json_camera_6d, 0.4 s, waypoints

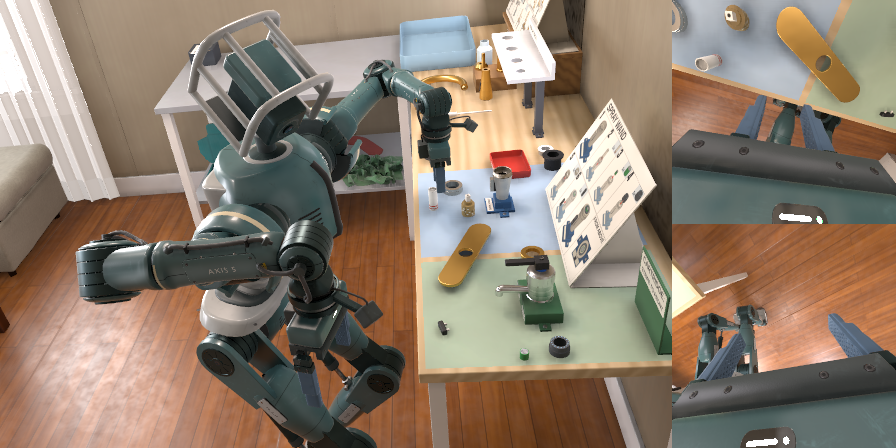R -10 205 955, 13 82 55, -34 56 -75, 110. L 251 -102 1614, 14 82 55, 0 56 -83, 46. Base. Camera 1023, -13 -82 -55
{"right": {"position": [-0.010, 0.205, 0.955], "rotation": [0.932, 0.085, -0.352, -0.336, 0.564, -0.754], "gripper": 0.110}, "left": {"position": [0.251, -0.102, 1.614], "rotation": [0.991, -0.114, -0.074, 0.002, 0.557, -0.831], "gripper": 0.046}, "base": [0.000, 0.000, 0.000]}

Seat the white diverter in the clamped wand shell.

{"right": {"position": [-0.010, 0.205, 0.955], "rotation": [0.932, 0.085, -0.352, -0.336, 0.563, -0.755], "gripper": 0.110}, "left": {"position": [0.261, -0.140, 1.773], "rotation": [0.980, -0.193, 0.052, 0.150, 0.539, -0.829], "gripper": 0.046}, "base": [0.000, 0.000, 0.000]}
